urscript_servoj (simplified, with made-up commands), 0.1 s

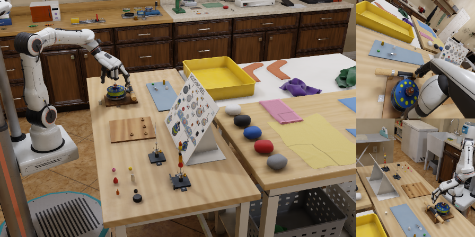R joints -33 -5 112 -62 82 71, 518 146 121, 2 3 -100, 66 -75 -1, 133, tips 21 -9 176, 33 145 178, 9 145 178, -14 57 94, -31 55 85. Torso joints 383. Base. Camera -246 -1810 999, 46 75 -48, 85 -53 -2
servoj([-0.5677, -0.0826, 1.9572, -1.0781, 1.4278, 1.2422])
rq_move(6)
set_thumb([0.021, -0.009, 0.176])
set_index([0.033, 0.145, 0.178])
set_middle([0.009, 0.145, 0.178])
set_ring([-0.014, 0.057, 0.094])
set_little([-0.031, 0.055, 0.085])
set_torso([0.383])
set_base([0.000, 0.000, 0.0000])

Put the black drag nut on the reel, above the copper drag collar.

servoj([-0.5579, -0.1374, 1.9720, -1.0964, 1.5009, 1.2220])
rq_move(45)
set_thumb([0.021, 0.004, 0.176])
set_index([0.033, 0.133, 0.178])
set_middle([0.009, 0.132, 0.178])
set_little([-0.030, 0.055, 0.085])
set_base([0.000, 0.000, -0.0001])
